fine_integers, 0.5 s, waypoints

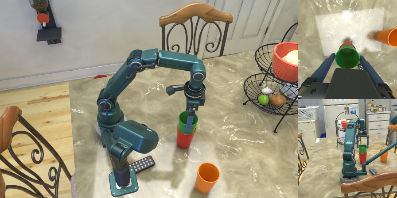R 286 -145 957, 0 1 -100, -37 -93 -1, 80. Camera -6 -641 1633, 18 68 -71, 97 -25 1
28577,-14517,95699,-30789,5847,-12,8000

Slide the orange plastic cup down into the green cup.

28995,-20827,100699,-30853,7547,-1704,8000
